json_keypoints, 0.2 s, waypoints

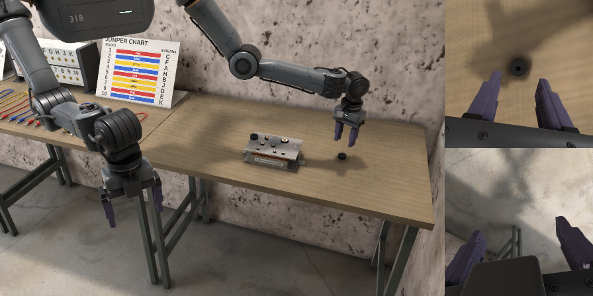R 564 -81 219, 0 0 -100, 0 -100 0, 94. L 380 691 80, 0 -1 -100, -97 -26 0, 46. Base. Camera 1197 -158 775, -76 35 -55, 43 90 -3
{"right": {"points": [564.4, -80.8, 339.3, 564.5, -23.8, 219.3, 564.5, -137.8, 219.3]}, "left": {"points": [380.0, 691.8, 200.0, 347.9, 682.7, 80.1, 411.6, 699.5, 79.9]}, "base": [0.0, 0.0, 0.000]}

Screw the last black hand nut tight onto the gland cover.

{"right": {"points": [564.7, -80.6, 339.0, 564.7, -23.6, 219.0, 564.7, -137.6, 219.0]}, "left": {"points": [380.3, 692.5, 200.8, 348.4, 683.5, 80.8, 412.1, 700.4, 80.7]}, "base": [-0.1, -0.2, 0.000]}
